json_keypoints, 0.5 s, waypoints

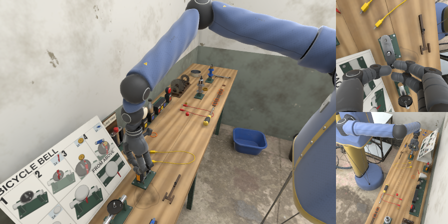R 695 174 112, 0 0 -100, -96 28 0, 1, tips 0 -12 159, 15 13 161, -15 9 159. Base. Camera 333 610 736, 39 -75 -54, -88 -47 2
{"arm": {"points": [695.3, 173.3, 231.7, 705.1, 170.7, 111.7, 685.4, 176.4, 111.7], "thumb": [0.0, -12.4, 159.4], "index": [15.2, 12.6, 160.9], "middle": [-15.2, 8.6, 159.4]}, "base": [0.0, 0.0, 0.000]}

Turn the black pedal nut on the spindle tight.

{"arm": {"points": [700.0, 169.2, 231.3, 705.3, 161.5, 111.3, 694.4, 178.4, 111.4], "thumb": [0.0, -6.8, 154.9], "index": [15.2, 5.7, 157.2], "middle": [-15.2, 5.6, 158.1]}}
